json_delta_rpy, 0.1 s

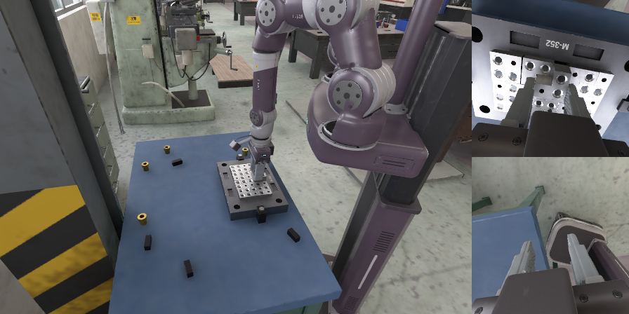R 340 -349 88, 0 0 -100, -88 -47 0, 48. L 286 48 76, 3 -2 -100, -47 88 -3, 43. Base. Camera 165 767 649, 22 -79 -58, -96 -28 2

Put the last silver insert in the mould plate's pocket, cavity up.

{"right": {"position": {"x": 0.4, "y": 0.3, "z": -0.1}}, "left": {"position": {"x": 0.5, "y": -0.2, "z": -3.1}, "rotation": {"roll": 0.2, "pitch": 0.7, "yaw": -0.1}, "grip": 0.35}}
